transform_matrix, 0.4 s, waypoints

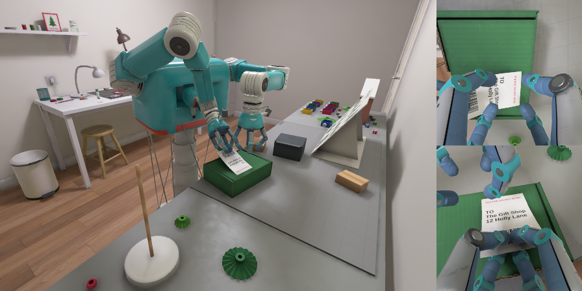R 397 -65 109, 75 -15 -64, -58 -60 -54, 0, tips 0 -8 121, 10 0 121, 0 5 124, -7 0 124. L 470 -34 143, 0 1 -100, 70 71 1, 43, tips 0 28 123, 29 0 123, 0 -28 123, -28 0 123. Base. Camera 901 -561 464, -67 60 -43, 66 75 2
right matrix: 0.306 -0.585 0.751 0.397 -0.783 -0.603 -0.150 -0.065 0.541 -0.542 -0.643 0.109; gripper: 0.000; thumb: 0.000 -0.008 0.121; index: 0.010 0.000 0.121; middle: 0.000 0.005 0.124; ring: -0.007 0.000 0.124
left matrix: -0.711 0.703 0.002 0.470 0.703 0.711 0.007 -0.034 0.004 0.006 -1.000 0.143; gripper: 0.043; thumb: 0.000 0.028 0.123; index: 0.029 0.000 0.123; middle: 0.000 -0.028 0.123; ring: -0.028 0.000 0.123
base: 0.000 0.000 0.000

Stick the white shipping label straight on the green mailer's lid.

right matrix: 0.309 -0.585 0.750 0.397 -0.783 -0.605 -0.149 -0.065 0.540 -0.541 -0.645 0.109; thumb: -0.001 -0.006 0.120; index: 0.008 -0.003 0.120; middle: 0.000 -0.006 0.117; ring: 0.004 0.000 0.117
left matrix: -0.709 0.705 0.005 0.467 0.705 0.709 0.004 -0.056 -0.001 0.007 -1.000 0.137; gripper: 0.044; thumb: 0.000 0.029 0.123; index: 0.029 0.000 0.124; middle: 0.000 -0.029 0.123; ring: -0.029 0.000 0.123
